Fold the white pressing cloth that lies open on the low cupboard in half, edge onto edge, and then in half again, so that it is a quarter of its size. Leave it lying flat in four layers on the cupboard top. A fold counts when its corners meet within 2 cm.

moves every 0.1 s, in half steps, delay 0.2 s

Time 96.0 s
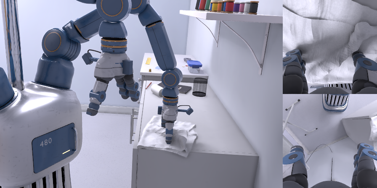C517 R487553412500600500554500584115t500428616i515570617m485570617e415472420 L532615506500600498500498400112t500563619i516429617m485428617e495494519

Lm499502500
L498508499i499501500m499502500
hold
hold
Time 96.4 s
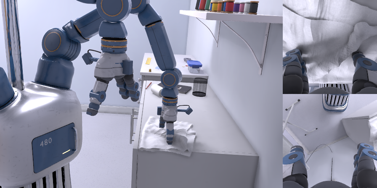C517 R487553412500600500554500584115t500428616i515570617m485570617e415472420 L532615506500600499505499400110t500562619i515430617m485430618e495494519

hold
L496508491
L495508482m500501500
L494508478
L492508477
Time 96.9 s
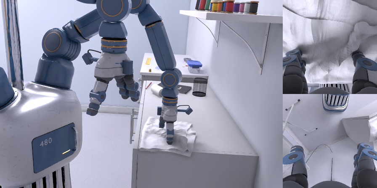C517 R487553412500600500554500584115t500428616i515570617m485570617e415472420 L532615505500600498505498400110t500562619i515429617m484430617e495494517

L493504481
L495498488
L495488495m500499500
L497478497
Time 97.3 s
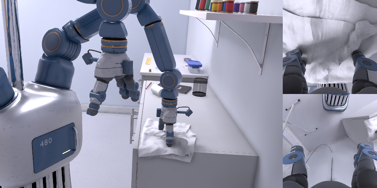C517 R487553412500600500554500584115t500428616i515570617m485570617e415472420 L531615500500600499506499400109t500562619i515429617m484430617e494494514

L501470498t500506498
L501466496506500500500t500507498i500503500m500504500
L505472489515500500500t500499497i500509500m500510500
L510480480521502500500t500493498i500512500m500513500
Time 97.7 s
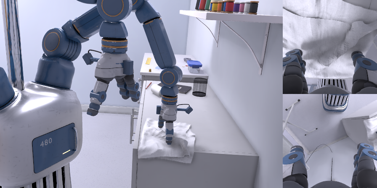C517 R487553412500600500554500584115t500428616i515570617m485570617e415472420 L531610500500600500506500400112t500564618i515430617m484429617e491490513

L511486474527504501500i500511500m500512500
L514488471531504500500t500492499i500511500m500511500
L515490469535504500500t500493499i500507500m500502500
L515490469535504500500t500494500m500505500
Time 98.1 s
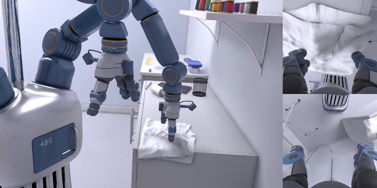C517 R487553412500600500554500584115t500428616i515570617m485570617e415472420 L533606495499598518504518402094t500559617i515442618m484443617e488492498

L515492469535504500500t500500499i500501500m500502500
L515492469535504500500t500497500i500504500m500505500
L515492469535504500500t500494500i500504500
L515492467535504500500t500484499i500512500m500512500
